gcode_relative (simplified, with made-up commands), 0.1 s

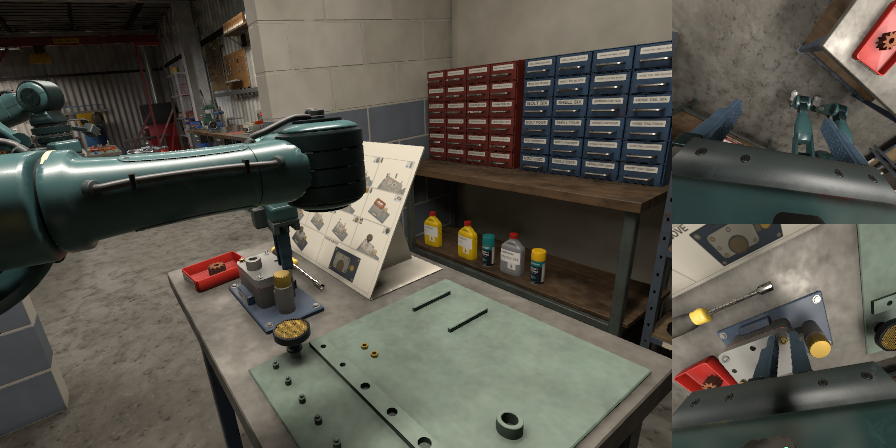R 485 -139 81, 0 0 -100, -51 -86 0, 17. L 337 319 214, 0 0 -100, 0 -100 0, 110. Base. Camera 11 -631 376, 75 57 -33, 58 -81 -10

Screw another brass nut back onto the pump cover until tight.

T1 G91 G1 X-0.2 Y-0.1 Z0.7 A0.0 B-0.1 C12.9 S17.0
